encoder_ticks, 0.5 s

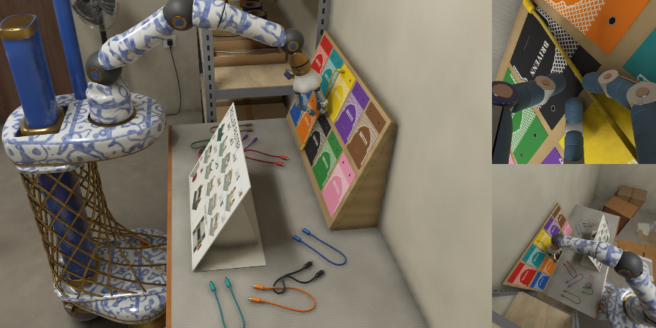R joints 24 49 21 65 -14 46 -6, 724 -136 198, 38 0 -93, 93 0 38, 19, tips 0 -17 146, 15 9 146, -15 9 146. Torso joints 582. Base. Camera 328 -1496 963, 10 81 -57, 99 -12 -1
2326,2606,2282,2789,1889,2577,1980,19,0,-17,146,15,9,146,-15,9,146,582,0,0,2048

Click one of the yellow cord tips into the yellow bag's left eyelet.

2331,2613,2274,2846,1885,2514,1984,0,0,-3,140,-2,-1,137,2,-1,137,582,0,0,2048
